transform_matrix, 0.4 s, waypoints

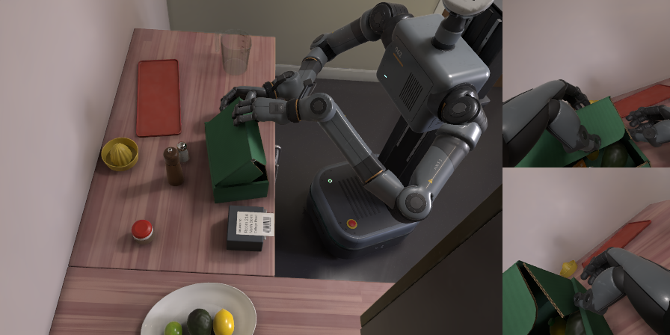R 653 -110 95, 76 60 -26, 62 -78 -1, 28, tips 21 26 123, 26 70 124, 6 70 124, -15 70 121. L 632 -13 187, 40 -40 -82, -86 13 -49, 56, tips 17 -11 123, 27 -83 125, 6 -83 125, -16 -83 121. Base. Camera 924 726 1135, -22 -50 -84, -95 32 5
right matrix: 0.208 0.621 0.756 0.653 0.156 -0.784 0.601 -0.110 0.966 -0.007 -0.260 0.095; gripper: 0.028; thumb: 0.021 0.026 0.123; index: 0.026 0.070 0.124; middle: 0.006 0.070 0.124; ring: -0.015 0.070 0.121
left matrix: -0.305 -0.864 0.401 0.632 -0.906 0.134 -0.401 -0.013 0.293 -0.486 -0.823 0.187; gripper: 0.056; thumb: 0.017 -0.011 0.123; index: 0.027 -0.083 0.125; middle: 0.006 -0.083 0.125; ring: -0.016 -0.083 0.121
base: 0.000 0.000 0.000

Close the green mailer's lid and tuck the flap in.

right matrix: 0.218 0.620 0.754 0.655 0.165 -0.784 0.598 -0.111 0.962 -0.006 -0.274 0.085; gripper: 0.034; thumb: 0.009 0.020 0.123; middle: 0.006 0.071 0.124
left matrix: -0.303 -0.851 0.429 0.637 -0.906 0.119 -0.405 -0.014 0.294 -0.512 -0.807 0.145; gripper: 0.057; thumb: 0.017 -0.010 0.123
